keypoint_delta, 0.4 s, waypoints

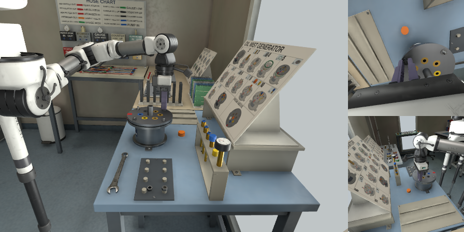R -25 266 708, 0 100 0, 1 0 -100, 12. Camera 1237, 2 40 92, 100 -5 0

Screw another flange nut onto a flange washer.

R500501500505500515494500486
